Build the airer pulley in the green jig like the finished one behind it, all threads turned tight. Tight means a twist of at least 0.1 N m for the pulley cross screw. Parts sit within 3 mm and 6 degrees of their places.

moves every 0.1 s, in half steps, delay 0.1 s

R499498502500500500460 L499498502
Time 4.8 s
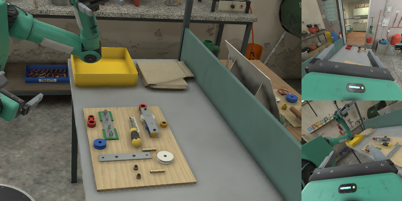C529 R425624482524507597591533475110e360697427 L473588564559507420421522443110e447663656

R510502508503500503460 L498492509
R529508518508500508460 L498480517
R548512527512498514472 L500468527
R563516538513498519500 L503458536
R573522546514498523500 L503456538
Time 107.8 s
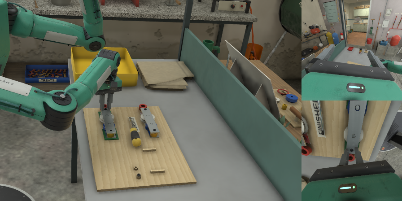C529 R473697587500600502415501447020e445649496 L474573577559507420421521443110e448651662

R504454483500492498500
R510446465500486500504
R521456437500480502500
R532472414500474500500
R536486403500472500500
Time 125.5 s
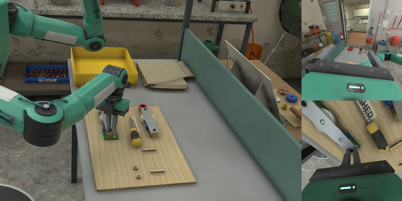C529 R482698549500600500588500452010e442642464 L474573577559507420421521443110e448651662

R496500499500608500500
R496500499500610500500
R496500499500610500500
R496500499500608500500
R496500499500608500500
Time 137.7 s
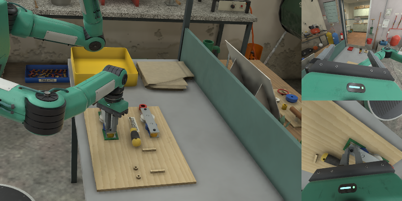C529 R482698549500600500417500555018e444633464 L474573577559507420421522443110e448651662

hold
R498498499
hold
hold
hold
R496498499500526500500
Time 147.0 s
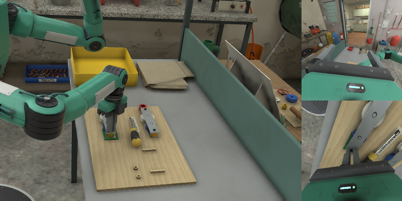C529 R482698549500600500572500569009e443637464 L474573577559507420421521443110e448651662

R496500499502552500500
R496500499500540500500
R496500499500536500500
R496500499500536500500
R496500499500542500500
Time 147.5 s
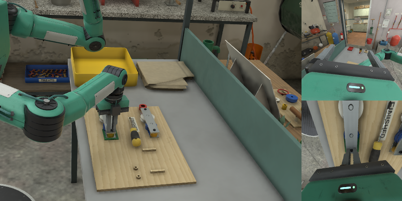C529 R482698549501600500594499535009e443638464 L474573577559507420421521443110e448651662

R496500499500566502500
R496500499500594502500
R496500499500606500500
R496500499500604500500
R496500499502578500500
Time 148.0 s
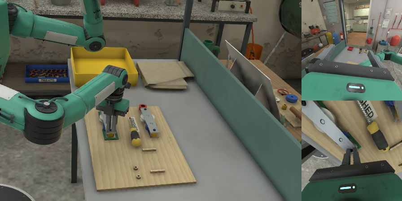C529 R482698549500600500589500454009e443641464 L474573577559507420421521443110e448651662

R496500499500550500500
R496500499500540500500
R496500499500538500500
R496500499500536500500
R496500499500540500500
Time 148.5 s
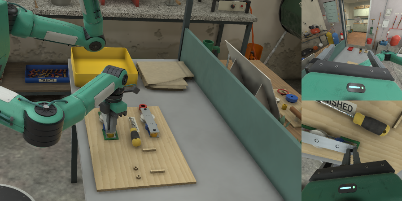C529 R482698549500600500563500422009e442642464 L474573577559507420421521443110e448651662

R496500499500566500500e497520503
R496500499500590500500
R496500499500576500500
R496500499500550500500
R496500499500538500500
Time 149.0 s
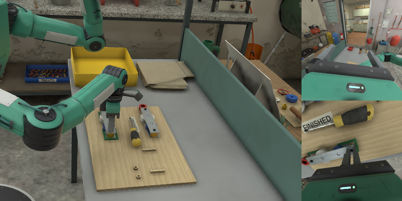C529 R482698549500600500507500400009e442646464 L474573577559507420421521443110e448651662

R496500499500536500500
R496500499500536500500
R496500499500542500500
R496502499502568500500
R496502499502590500500
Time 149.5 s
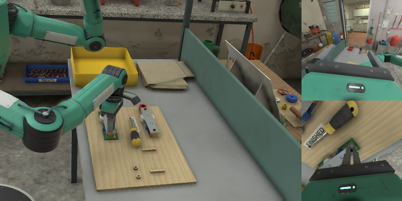C529 R482698549501600500463500407009e441648465 L474573577559507420421521443110e448651662

R495502497500574502500
R495502497500550502500
R495502497500540500500
R495502497500536500500
R495502497500536502500
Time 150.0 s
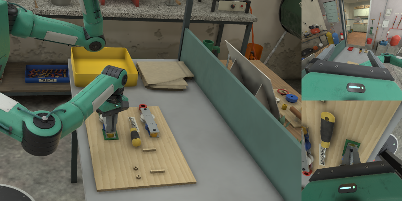C529 R482698549501600501422501438009e441650465 L474573577559507420421521443110e448651662

R495502497500542502500
R495502497498568500500
R495502497498590500500
R495502497500586500500
R498498499500466500500
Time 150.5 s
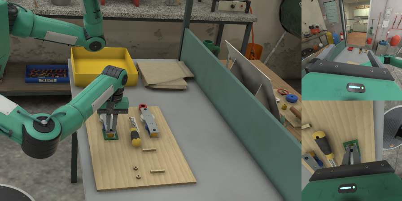C529 R482698549501600500400501497010e440654466 L474573577559507420421521443110e448651662

hold
hold
hold
hold
R498498499500500500510
hold
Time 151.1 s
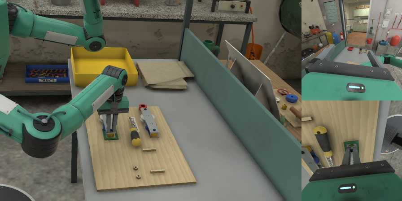C529 R482698549501600500405501468013e440652466 L474573577559507420421521443110e448651662

hold
hold
R498492499502500500500
R498482500506502500500
R498470500511502503500
R502458500518504506500
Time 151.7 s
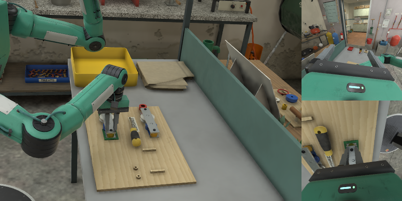C529 R482696549500600503405501468019e440652464 L474573577559507420421521443110e448651662

R516454496522506507534
R535458491527506508500
R550468487531506509500
R560482483533506508500
R562496483531506507500
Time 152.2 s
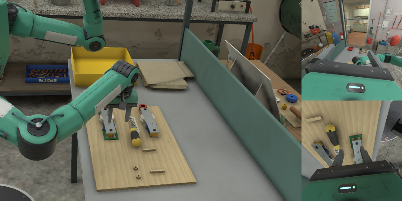C529 R492685548493596527404500473053e439652461 L474573577559507420421521443110e448651662

R560508483530506505500
R550518487530506505500
R531528492526506506500
R514528497521506503500
R504522499515504502500
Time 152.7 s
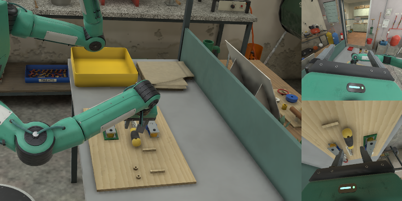C529 R505690545489585552402500479053e436659461 L474573577559507420421521443110e448651662

R498512500509502502500
hold
R498500500
hold
hold
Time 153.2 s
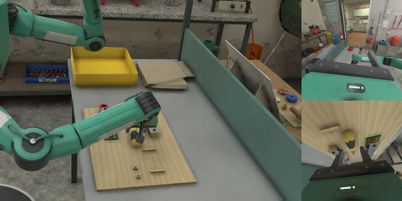C529 R506693545488581557402500480053e435661461 L474573577559507420421522443110e448651662

R498514500500500498500
R499532504
R499538502500502498500
R500532500
R498524499
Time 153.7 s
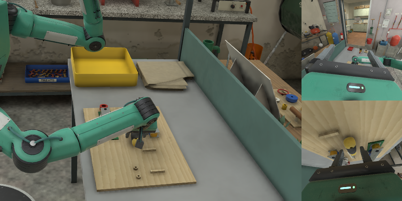C529 R506700546490582557402501481053e434664462 L474573577559507420421521443110e448651662

R498514500
R498506499
hold
R498500499500500500460
R498498500500500500460
R498498500500500500460
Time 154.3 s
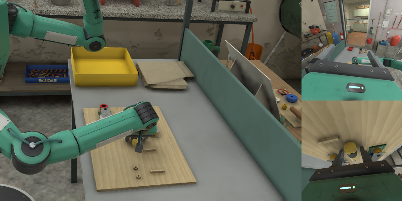C529 R506703546490582557402501481053e434665462 L474573577559507420421522443110e448651662

hold
hold
R498498499500500500460
R498498499500500500490
R498498499500500500490
R498498499500500500490
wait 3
